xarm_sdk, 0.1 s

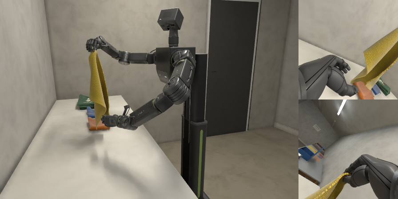R 554 -57 1362, 29 65 -70, 16 69 71, 0, tips 12 33 104, 18 44 106, 3 41 106, -11 38 102, -23 40 92. L 491 124 998, -11 -98 -15, -99 11 1, 44, tips 13 -11 105, 18 -67 105, 3 -68 105, -10 -68 102, -23 -69 92. Base. Camera 589 1270 1372, -27 -93 -24, -96 28 -2
right.set_servo_cartesian([553.8, -56.8, 1361.8, 134.9, 5.5, 161.4])
right.set_gripper_position(0)
right.move_thumb(12.2, 33.3, 104.4)
right.move_index(18.4, 43.9, 106.0)
right.move_middle(2.9, 40.9, 106.3)
right.move_ring(-10.7, 37.9, 102.1)
right.move_little(-22.9, 39.8, 91.5)
left.set_servo_cartesian([490.6, 124.5, 997.9, 178.1, -81.4, -94.4])
left.set_gripper_position(462)
left.move_thumb(12.8, -11.1, 104.7)
left.move_index(17.6, -67.4, 105.1)
left.move_middle(3.5, -67.6, 105.3)
left.move_ring(-10.3, -67.9, 102.5)
left.move_little(-22.7, -69.5, 92.1)
base.move(0.0, 0.0, 0.0)

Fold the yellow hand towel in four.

right.set_servo_cartesian([554.4, -57.3, 1362.1, 134.9, 5.5, 164.7])
right.move_thumb(19.5, 73.1, 77.6)
right.move_index(14.9, 18.8, 92.0)
right.move_middle(4.9, 27.3, 97.5)
right.move_ring(-10.6, 38.8, 102.5)
right.move_little(-22.6, 40.0, 91.2)
left.set_servo_cartesian([489.6, 110.1, 996.3, 179.5, -82.0, -96.7])
left.set_gripper_position(457)
left.move_thumb(12.7, -11.4, 104.7)
left.move_index(17.7, -67.6, 105.1)
left.move_middle(3.5, -68.0, 105.2)
left.move_ring(-10.3, -67.6, 102.4)
left.move_little(-22.8, -69.5, 92.1)
